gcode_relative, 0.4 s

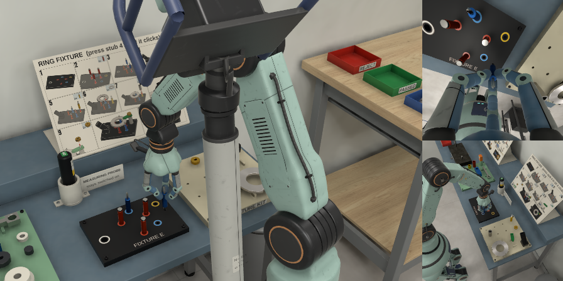R 386 95 86, 0 -1 -100, -11 -99 1, 8, tips 0 -11 146, 11 6 146, -10 6 146. Base. Camera -555 562 978, 69 -45 -57, -53 -85 2

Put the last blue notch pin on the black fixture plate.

G91 G1 X-3.1 Y20.3 Z-22.1 A0.0 B0.0 C0.0 S0.0
